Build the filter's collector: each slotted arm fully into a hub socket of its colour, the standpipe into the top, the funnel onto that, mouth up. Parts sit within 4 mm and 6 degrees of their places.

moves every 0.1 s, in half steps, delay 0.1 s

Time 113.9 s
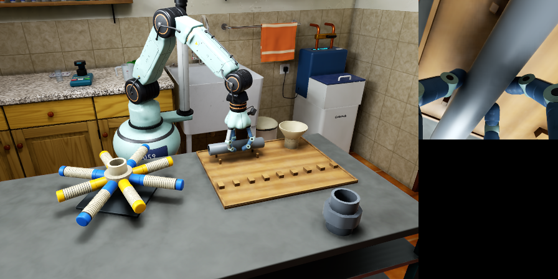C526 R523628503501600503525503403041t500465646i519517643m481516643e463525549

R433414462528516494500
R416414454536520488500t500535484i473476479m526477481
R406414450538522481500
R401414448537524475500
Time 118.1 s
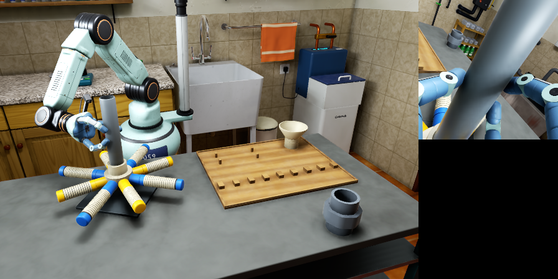C526 R425593451588501453453501412040t500464647i518516644m485517643e399529532

Rt500495500i505502500m496502500
Rt500484500i522509502m477509502
R498496501502500505500t500479500i530513502m466515502
R493490505506500513500t500487500i523509502m473509502
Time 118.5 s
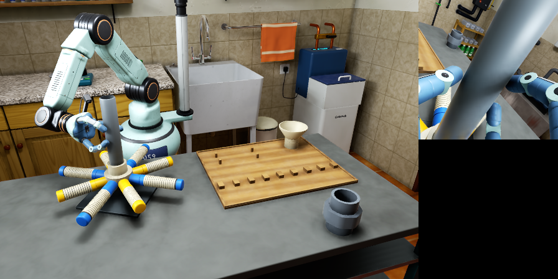C526 R425592451588503453453501412075t500448647i536523646m466525646e399528533

R488472507514498527500t500497500i511504501m487503501
R486456508524498544500i502500500
R495448504534500562500t500502500
R506446499541500574500
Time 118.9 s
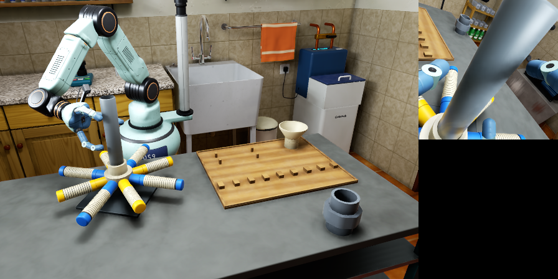C526 R422585453582538458454501411093t500445647i547527647m453528647e407518545

R516456493544500579500
R525472487543500582500i501500500
R528496490542500580500
R527512497541502578500
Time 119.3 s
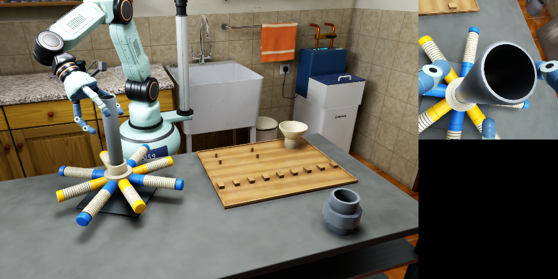C526 R426580451543587478454500411093t500445647i547527647m453528647e418515550

R517524504537502569500
R507526506529502555500
R501520506520500535500
R495512504510500518500
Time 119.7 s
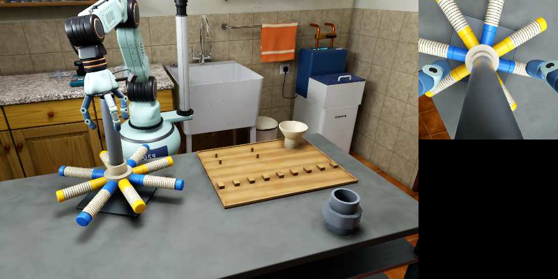C526 R428585453505600496453499412093t500445647i547527647m453528647e425519541

R495510502
R499510503501500502500
R501518502
R500524500
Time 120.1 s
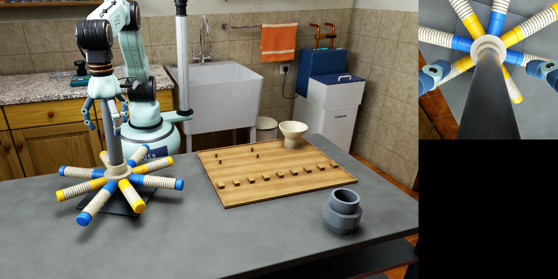C526 R427588453500600499453499412093t500445647i547527647m453528647e425519540

R497528499
R497540499
R498548496
R498554496
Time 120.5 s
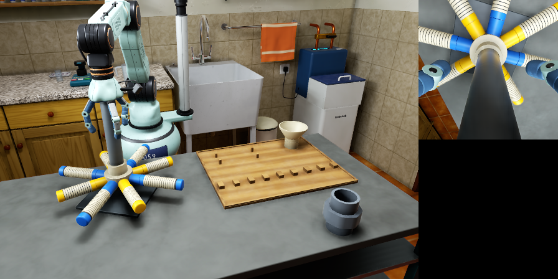C526 R427590453500600498453498412093t500445647i547527647m453528647e425519540

R499554498
R499552498
R499546498
R499540498
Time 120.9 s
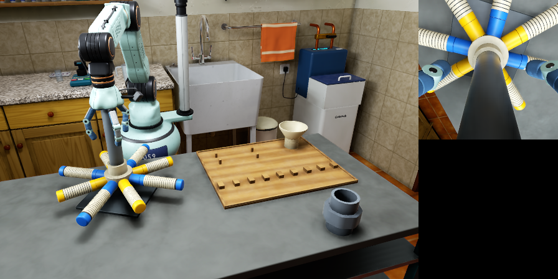C526 R427595453500600498453498412093t500445647i547527647m453528647e425520540

R498542496
hold
R501542497
hold
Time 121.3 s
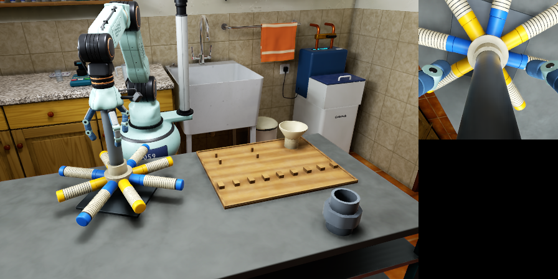C526 R426595453500600498453498412093t500445647i547527647m453528647e425520540

R501536497t500494500i506503500m494503500
R501508497t500484500i514508500m485508500
R500472500500500500500
R500432500
R503400503
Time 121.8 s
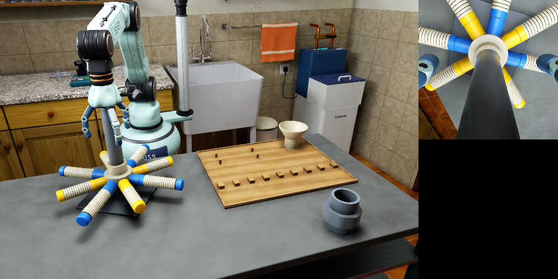C526 R426584453500600498453499412124t500430647i560535647m439535647e425519541

R519394509500496500500
R540400517500490500500
R568420531498484501500
R594446544498478501500
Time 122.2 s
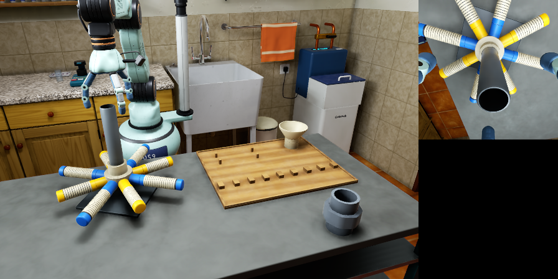C526 R435566457500600497459497409125t500430647i561535647m438536647e428517545

R608474553498474501500
R614498555498474501500
R617514558500474500500
R619524557500472500500
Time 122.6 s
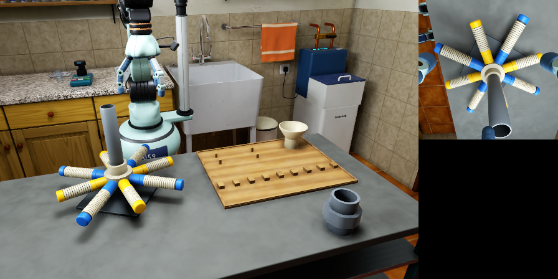C526 R463564471499600495480495402125t500430647i561535647m438536647e433513554

R616534556497472499500
R618544555497472499500
R616550556497474499500
R616554556499472498500
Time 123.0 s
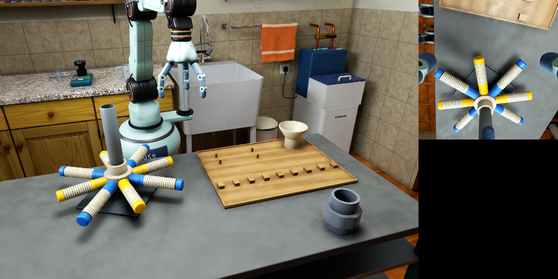C526 R489574484500600493501493400125t500430647i561535647m438536647e439512560

R616554556499472498500
R618554555499472498500
R617554553498474496500
R616554554498474496500
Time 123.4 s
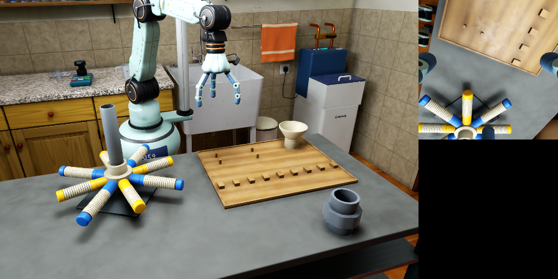C526 R515585497502600492522491403125t500430647i561535647m438536647e447514559

R616554556497472499500
R618554555497472499500
R617554553498472496500
R618554555498472496500
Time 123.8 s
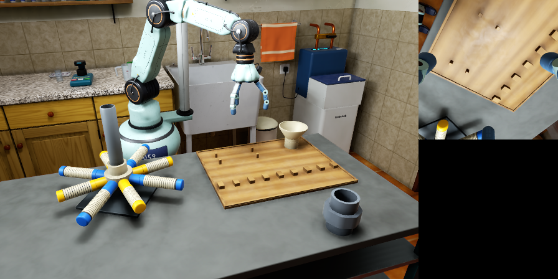C526 R538596508504599490540490409125t500430647i561535647m438536647e462520558

R617552553498474496500
R617554553498474496500
R617554553498472496500
R614550550498472496500
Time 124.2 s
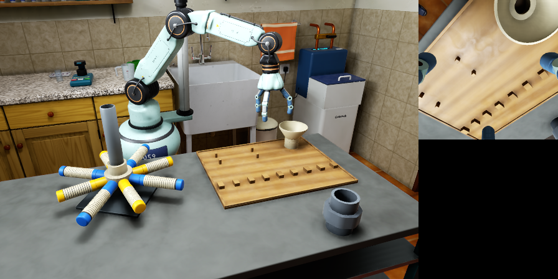C526 R563607521507599490558488419125t500430647i561535647m438536647e479531559

R598540544498478496500
R579530535498482496500
R550518519499488498500
R526510508499494498500
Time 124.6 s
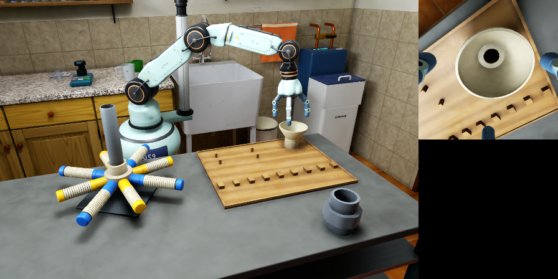C526 R581614529509599490569486429125t500430647i561535647m438536647e492543561

R508504503
hold
hold
hold
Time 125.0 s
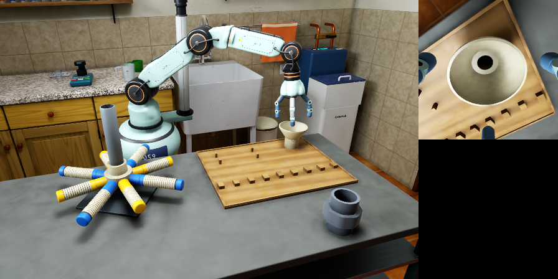C526 R582614530510599490569486429125t500430647i561535647m438536647e493544561

R500510496
R501520493
R504528494502498499500
R504532494
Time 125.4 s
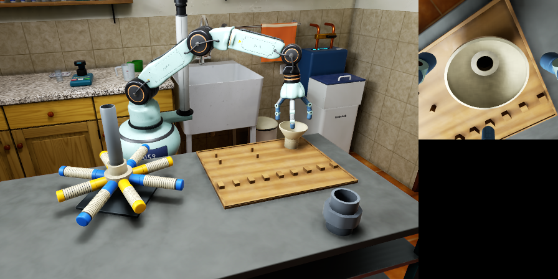C526 R582618529510599490569486429125t500430647i561535647m438536647e493545561

R502530495
R501526497
R502518499
R502510499
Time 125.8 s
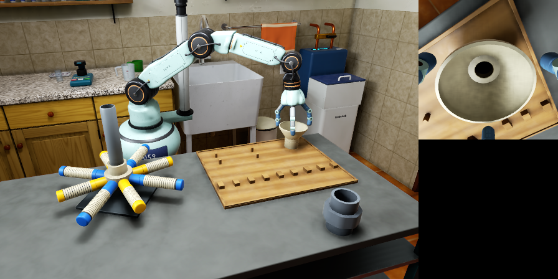C526 R583623528510599491569486429125t500430647i561535647m438536647e494547560

hold
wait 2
R500500500t500515500i490494500m510494500
hold
Ri490494500m510494500
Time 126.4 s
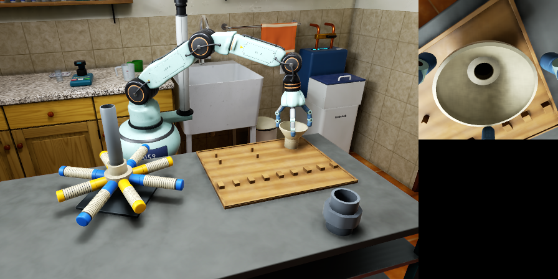C526 R583624528511599491569486429113t500437647i557532647m443533647e494547560

Ri496498500m509495500
Rt500497501i491495501m508496501
Rt500512500i473484497m525486498
Rt500528497i457475490m540477491
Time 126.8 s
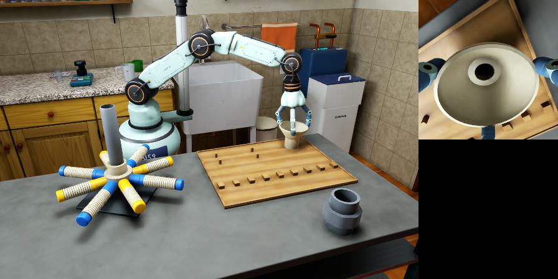C526 R583624528511599491569486429102t500440647i552529647m449529647e494547560

Rt500534495i455475487m544476488
R497496499
R489486496500502500500i456474487m544475488
R470462487500508500500i456473487
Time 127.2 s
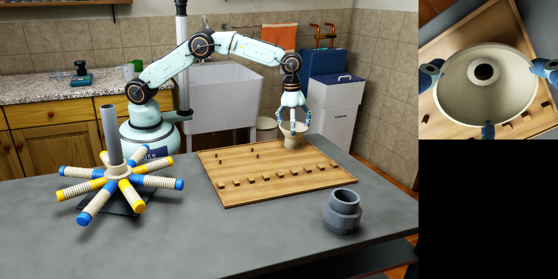C526 R582623528511599491569486429099t500443647i550529647m450529647e494546560

R443430475500514500500t500530496
R415404461500520500500
R392388449500524500500
R380384446498528501500
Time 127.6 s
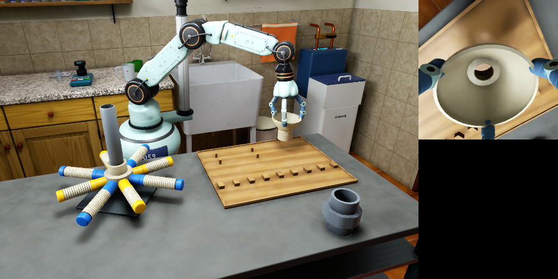C526 R565603519510599489558485420099t500443647i550529647m450529647e479531559

R377384445499528503500
R377382443501530502500
R377382443501530502500
R377382443501530502500
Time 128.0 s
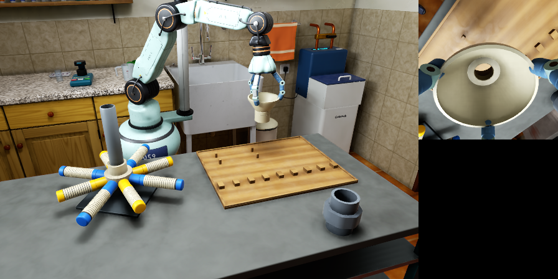C526 R541581508508599487542485410099t500443647i550529647m450529647e459518560

R378384442501528502500i456472487m543474488
R376386441499530503500
R377394443499530503500
R377418443501530502500
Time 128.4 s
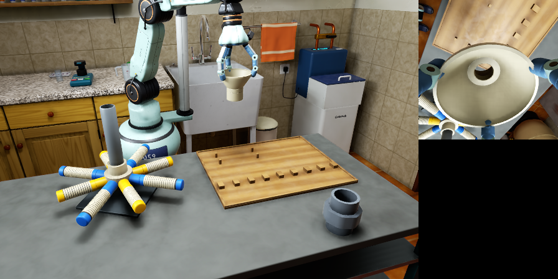C526 R514556495505599486521485403099t500443647i550529647m450529647e447514560

R376452441501528502500
R378478440499528503500
R377492443499530503500
R377498443499530503500t500531496i457471487
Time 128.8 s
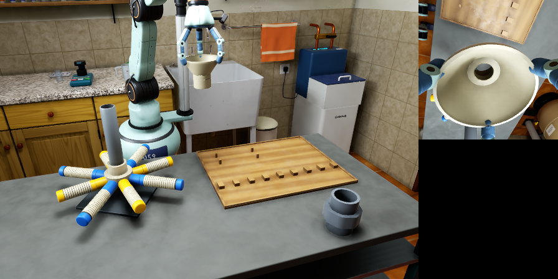C526 R487546482502599486500486401099t500443647i550529647m450529647e439512559

R377502443499530503500
R376504441499530503500
R376502441501528502500
R375502439501528502500
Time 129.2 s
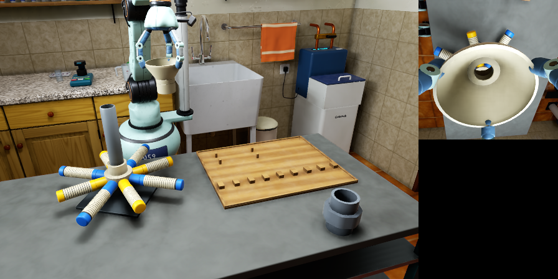C526 R456546468498599486476486404099t500443647i551529647m450529647e433513555

R375502439499530503500
R386502445499528503500
R406502456498522501500
R433502466498516501500
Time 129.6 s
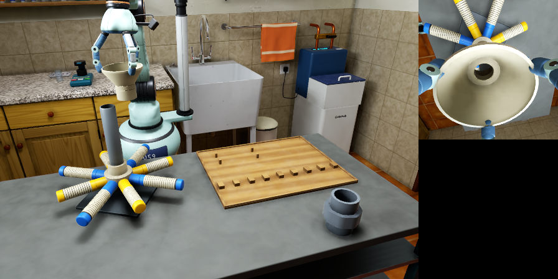C526 R432546456495599486457486411099t500443647i551529647m450529647e427517545

R461500482
R483500492501504502500
hold
hold
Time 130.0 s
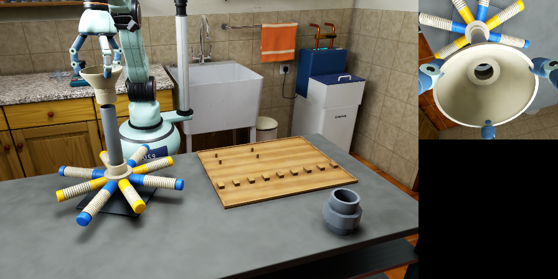C526 R427546454494599487453486413099t500443647i551529647m450529647e426519541

Ri457470487m542473488
hold
R500502500498500501500
R500504500
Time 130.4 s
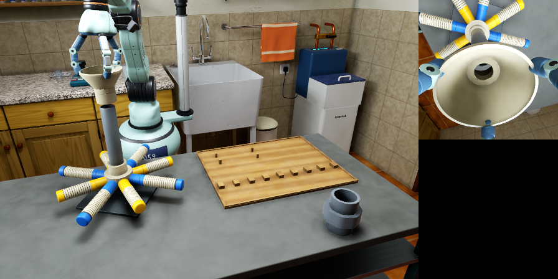C526 R427547453494599486453485413099t500442647i551528647m450528647e426518542

R500506500497500503500
R500512500
R500514500
R500516500
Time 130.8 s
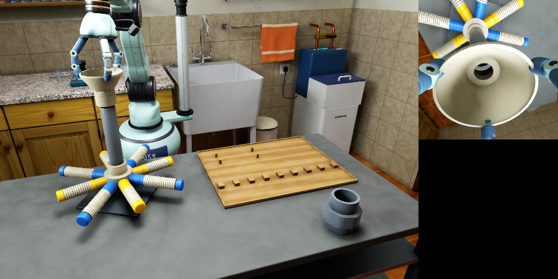C526 R426549453492599485454483413099t500442647i551528647m450528647e426517544

R500518500
R500516500
R500514500
R500514500
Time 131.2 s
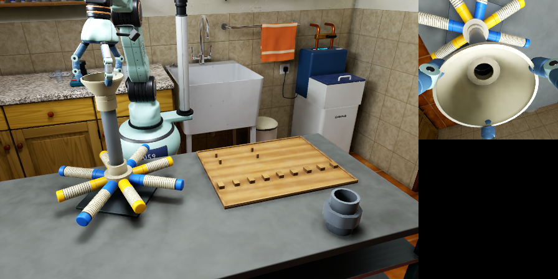C526 R427552453492599485454483413099t500442647i551528647m450528647e426516546

R500512500
Rt500532496i457470487m541473488
hold
hold
R499512498
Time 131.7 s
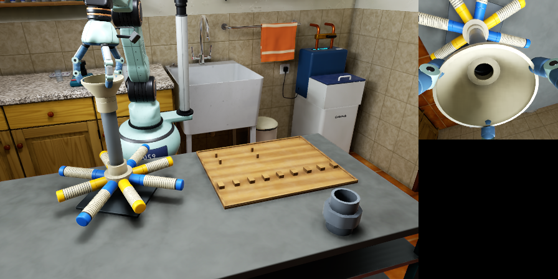C526 R427553454492598485454483413099t500443647i551528647m450528647e426516546

R499520498
R499526498
R498526496
R498524496
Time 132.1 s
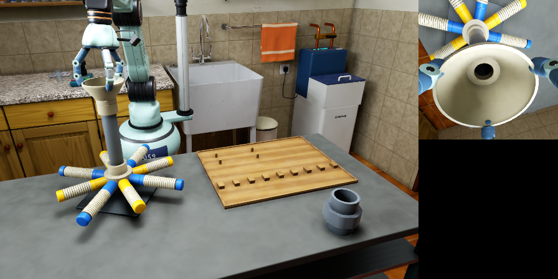C526 R426556453492599485454483413099t500442647i551528647m450528647e426516547

R497522497i458470487m540472488
R497516499
R499514498
hold
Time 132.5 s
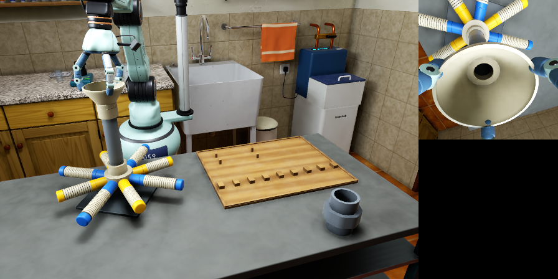C526 R426558453493599485454483413099t500443647i551528647m450528647e426516547

hold
R499508498t500517500i477484498m521485498
R499500498498500501500t500499500i500500501m500500501
R500492500t500498500i502501500m498501500
R502482504t500497500i503502500m497502500
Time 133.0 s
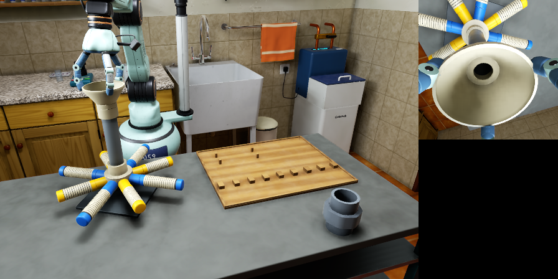C526 R426557453492598484454482413105t500439647i553529647m448529647e426515548

R502460510t500491500i508505500m492505500
R502442519t500480499i517511499m482511499
R500448535t500485499i513509499m486509499
R499464553i507505499m492505499
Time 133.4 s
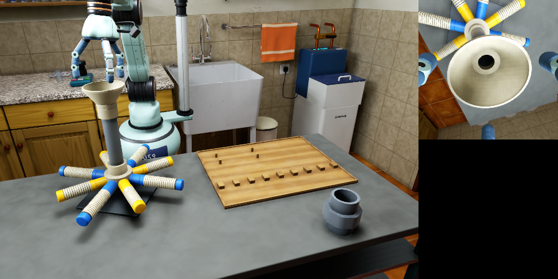C526 R426547458492598484454482413138t500423646i567538647m434538647e426514550

R498480575t500499500
R497492589
R497498582
R498500564
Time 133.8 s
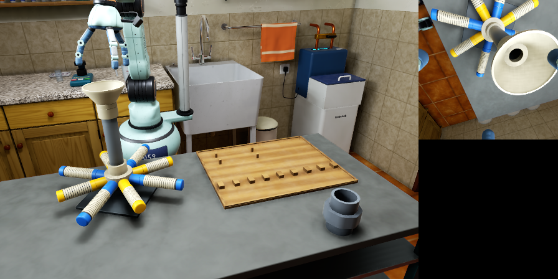C526 R426544475492598483454481413140t500422646i568539646m432539647e425508568

R499502538
R499500518
hold
hold
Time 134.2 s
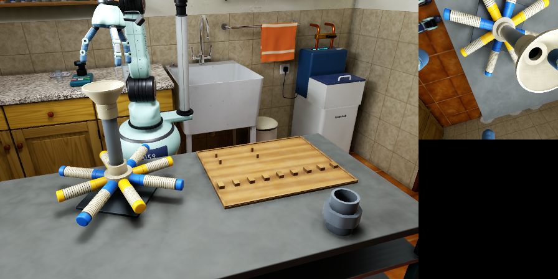C526 R425544480492598484454482413140t500422646i568539646m432539647e425507574

hold
R501500502502494499500t500513500i489494500m510494500
R503500503503486501500
R508500508503468501500t500512500i490494500m509495500
R514500511505446502500t500506500i490495500m509495500
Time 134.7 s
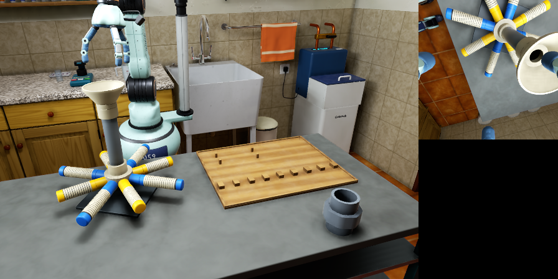C526 R426544481493599484461483409118t500433647i558533647m441534647e425507574

R516500517508428503500t500504500i490494500m509495500
R521502517511414504500t500504500i490494500m509495500
R521502519510406507500t500505500i490494500m509495500
R521506519508406508500t500507500i490494500m510494500
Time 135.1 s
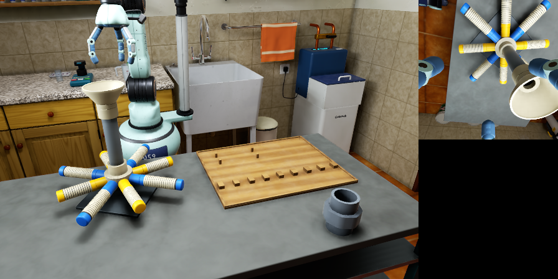C526 R431545485498599488526489404096t500440647i546526647m452528647e425507576

R524524520506404508500t500508500i490494500m510494500
R524546520504406509500t500509500i489494500m510494500
R522572521501410508500t500509500i496498500m510494500
R520592520500418509500t500508500i495498500m505497500
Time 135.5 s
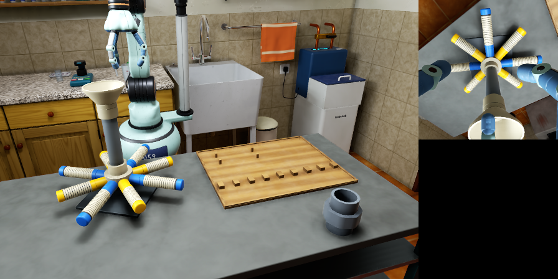C526 R436555490499599490583496445072t500450647i535520647m464521647e425506581

R513602514499438507500t500512500i497498500m504498500
R508604509500458504500t500503500i495497499m505497499
R504604505501478502500t500513497i481489494m519489493
R503602501t500503499i497498499m504498499
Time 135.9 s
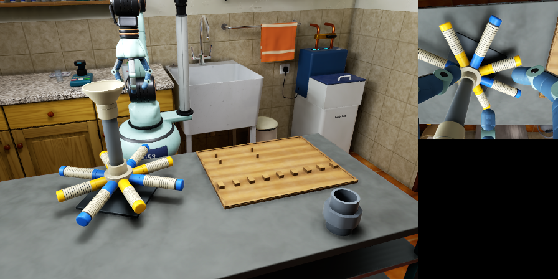C526 R438575492498599489597499476060t500458647i531518646m469518647e424506584

R501604502t500514497i487493496m513493496
R501604502t500499502i509506503m490506503
R500602500
R500602500i510506503
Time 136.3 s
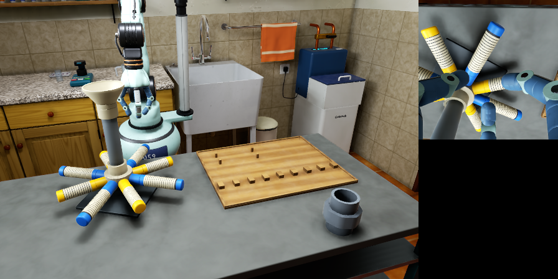C526 R438598492498599489597499476044t500467646i524514645m476514645e425507578

R498592501
R499578503t500499500
R501552502
R500526500
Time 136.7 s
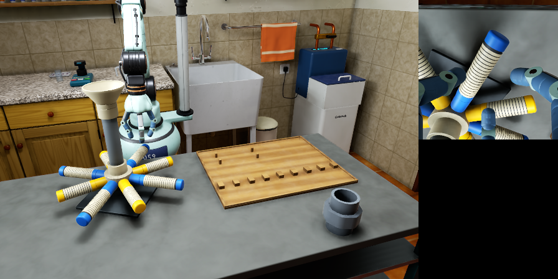C526 R438617492498599490597499476058t500463647i531519647m468519646e427508570

R500508500
hold
R500500500500498500500
hold
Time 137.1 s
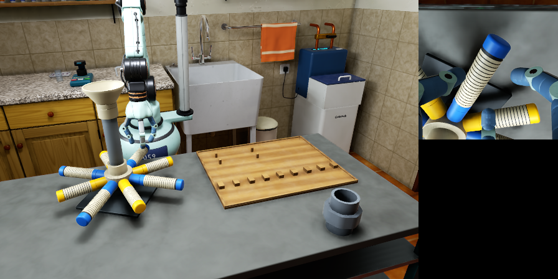C526 R438619492498599489597499476058t500463647i531519647m468519646e427508570

hold
R499512498
R501524497
R500532496
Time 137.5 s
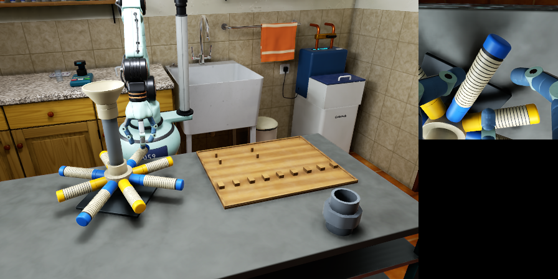C526 R438621492498599489597499477058t500463647i531519647m468519646e427508568

R500534496498500501500
R500534496
R501528497
R499520498
